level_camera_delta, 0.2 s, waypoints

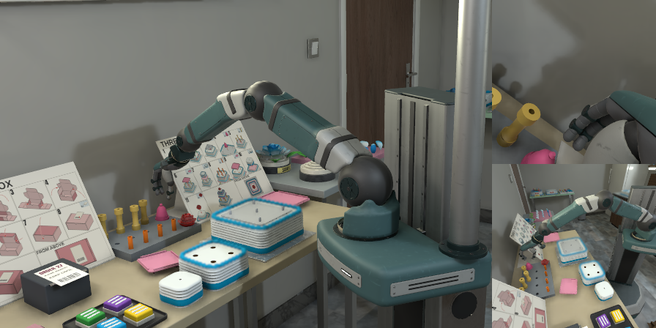R -285 540 1761, -9 99 10, -65 -13 75, 34, tips 15 23 124, 24 71 125, 6 71 125. Base. Camera 1413, -1 25 97, 100 5 0

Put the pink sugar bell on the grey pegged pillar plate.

R490536509500501500503t500498500i500501501m500501501 B500500500
